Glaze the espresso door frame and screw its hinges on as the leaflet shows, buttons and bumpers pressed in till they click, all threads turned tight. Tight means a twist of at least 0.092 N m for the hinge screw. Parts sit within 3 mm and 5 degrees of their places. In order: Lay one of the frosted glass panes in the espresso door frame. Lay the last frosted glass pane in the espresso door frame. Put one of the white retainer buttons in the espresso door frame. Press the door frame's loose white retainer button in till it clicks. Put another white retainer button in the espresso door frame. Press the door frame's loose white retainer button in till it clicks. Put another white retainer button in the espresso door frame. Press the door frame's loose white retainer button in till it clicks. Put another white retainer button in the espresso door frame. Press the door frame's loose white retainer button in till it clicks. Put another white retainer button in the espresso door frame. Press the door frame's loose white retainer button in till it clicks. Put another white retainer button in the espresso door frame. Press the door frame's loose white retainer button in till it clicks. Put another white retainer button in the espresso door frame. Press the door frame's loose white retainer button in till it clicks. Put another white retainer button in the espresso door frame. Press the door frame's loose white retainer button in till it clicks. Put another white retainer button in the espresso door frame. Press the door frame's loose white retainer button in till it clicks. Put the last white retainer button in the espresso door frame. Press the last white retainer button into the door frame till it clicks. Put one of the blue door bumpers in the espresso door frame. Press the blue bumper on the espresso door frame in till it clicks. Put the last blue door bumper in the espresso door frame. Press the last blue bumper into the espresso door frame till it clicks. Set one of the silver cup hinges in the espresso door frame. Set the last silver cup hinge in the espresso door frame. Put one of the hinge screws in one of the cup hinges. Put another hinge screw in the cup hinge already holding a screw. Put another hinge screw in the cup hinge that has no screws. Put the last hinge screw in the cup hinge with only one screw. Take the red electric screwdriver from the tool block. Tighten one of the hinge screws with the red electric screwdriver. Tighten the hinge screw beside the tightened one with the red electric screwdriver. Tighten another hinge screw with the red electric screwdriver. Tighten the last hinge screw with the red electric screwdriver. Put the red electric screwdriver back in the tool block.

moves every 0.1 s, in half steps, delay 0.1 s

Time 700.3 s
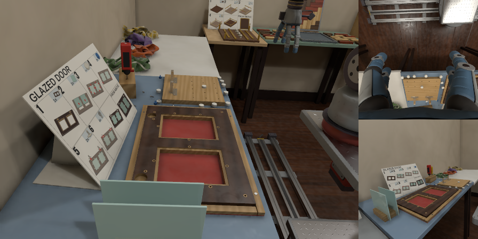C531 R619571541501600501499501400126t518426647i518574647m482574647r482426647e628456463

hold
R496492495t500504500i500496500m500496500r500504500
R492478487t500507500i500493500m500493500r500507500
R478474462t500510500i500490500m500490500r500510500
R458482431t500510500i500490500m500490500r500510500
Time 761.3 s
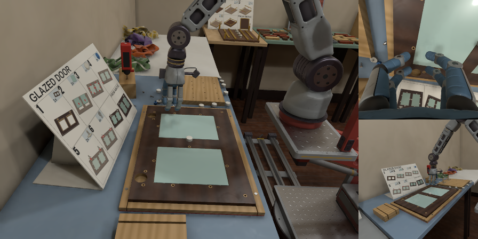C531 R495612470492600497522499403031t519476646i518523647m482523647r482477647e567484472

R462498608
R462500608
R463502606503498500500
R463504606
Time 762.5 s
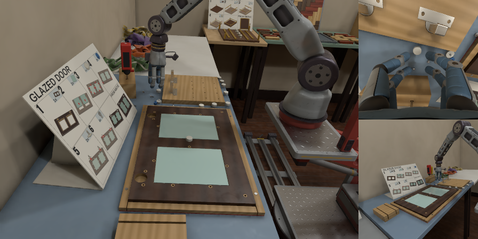C531 R478617523493600498526500403031t519476646i518523647m482523647r482477647e554499498

hold
hold
R499516502
R496532502
R497540500
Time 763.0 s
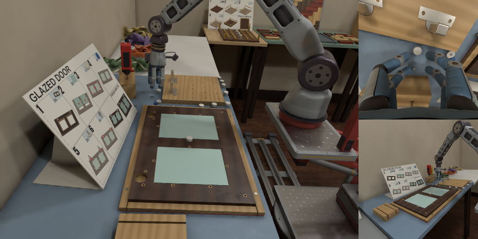C531 R477618523492600499525501403031t519476646i518523647m482523647r482477647e553499498

R500532500
R500518500
R500506500
hold
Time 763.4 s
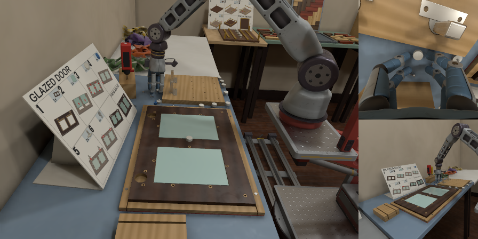C531 R477624524492600498525501403031t519476646i518523647m482523647r482477647e550502499

Rt500503500i500496500m500496500r500504500
Rt500505500i500495500m500494500r500506500
Ri500495500
Rt500505500i500495500m500494500r500506500
Rt500505500i500496500
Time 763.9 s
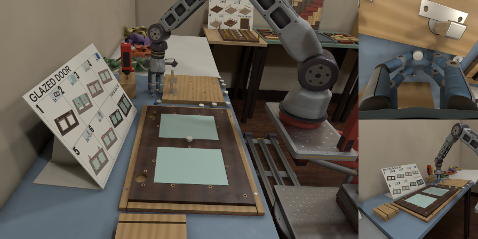C531 R477624524492600499525501403023t519481646i518519647m482518647r482481647e550502499

Rt500502500i500496499m500496499r500504499
Rt500505498i500491497m500492497r500508497
Rt500508496i500486494m500488494r500512494
Ri500487495r500511495
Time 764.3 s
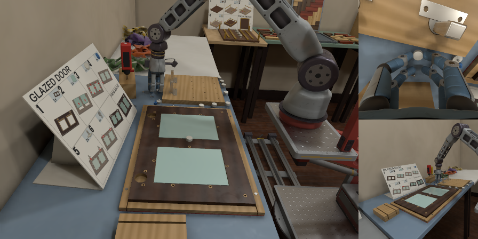C531 R477624524492600499525501403018t519483647i518517647m482513646r482487646e550502499

Rt500509497i500486495m500492497r500508497
hold
hold
R500484500i500487495
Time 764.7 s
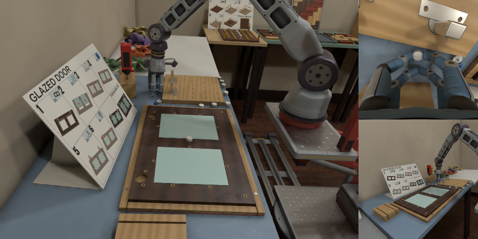C531 R477624524492600499525501403016t519483646i518515646m482506643r482494643e550502499

R501468496
R509456470502496501500i500488496m500496499r500504499
R519460440500492500500
R526466413500490500500t500508497i500489496m500497499r500503499
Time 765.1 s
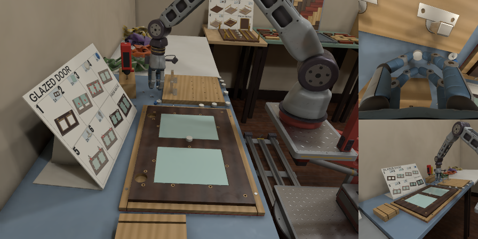C531 R478619522492600499526501403016t519483646i518515646m482506643r482494644e553499497

R531476402500490500500i500490497m500498499
R534480394500490500500t500506498i500491497m500499499r500501499
R534482394498490499500i500492497
R532484393498490499500t500505498m500499500r500500499
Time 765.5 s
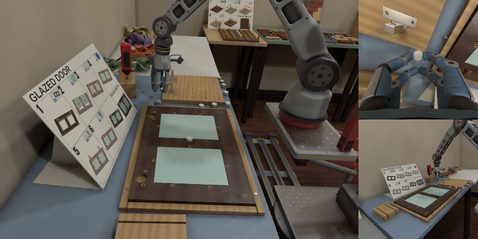C531 R483613502492600499533501406016t519484646i518516647m482507644r482493644e559491486

R532486393500490500500
R532490393500490500500t500506498i500491497r500501500
R534490394498488499500t500507497i500490496m500497498r500503499
R534490394498488499500t500508497i500489496r500504499
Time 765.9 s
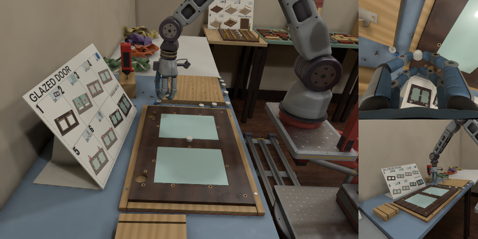C531 R490610479492600498540502408016t519483646i518516646m482507644r482493644e565485476

R532492393498490499500
R532494393500490500500m500497499
R532496393500490500500t500508497i500488496m500496499
R532496393498490499500
